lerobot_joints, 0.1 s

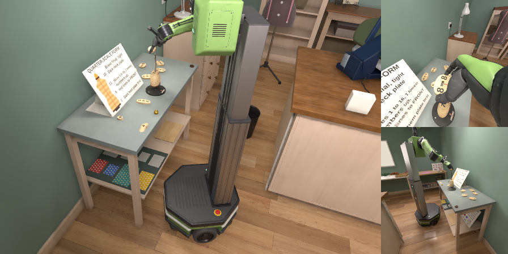R joints -32 58 139 -110 150, 297 -437 1091, 45 -22 -86, -33 -94 7, 40, tips 14 9 124, 15 84 125, 6 45 63, -10 43 56. Torso joints 893. Base. Camera 342 1166 1811, -15 -76 -64, -99 14 6
{"j1.pos": -32.1, "j2.pos": 58.0, "j3.pos": 139.1, "j4.pos": -110.1, "j5.pos": 149.9, "grip.pos": 41, "thumb_x.pos": 14.2, "thumb_y.pos": 9.4, "thumb_z.pos": 124.4, "index_x.pos": 15.0, "index_y.pos": 83.5, "index_z.pos": 125.4, "middle_x.pos": 6.4, "middle_y.pos": 44.6, "middle_z.pos": 63.1, "ring_x.pos": -10.4, "ring_y.pos": 42.8, "ring_z.pos": 55.6, "t1.pos": 893.2, "forward.pos": 0.0, "left.pos": 0.0, "turn_left.pos": 0.0}

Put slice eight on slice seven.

{"j1.pos": -31.7, "j2.pos": 56.1, "j3.pos": 137.0, "j4.pos": -113.5, "j5.pos": 154.0, "grip.pos": 25, "thumb_x.pos": 15.3, "thumb_y.pos": 21.0, "thumb_z.pos": 123.9, "index_x.pos": 15.9, "index_y.pos": 72.7, "index_z.pos": 124.7, "middle_x.pos": 6.4, "middle_y.pos": 44.7, "middle_z.pos": 63.0, "ring_x.pos": -10.4, "ring_y.pos": 42.8, "ring_z.pos": 55.6, "t1.pos": 893.2, "forward.pos": 0.0, "left.pos": 0.0, "turn_left.pos": 0.0}
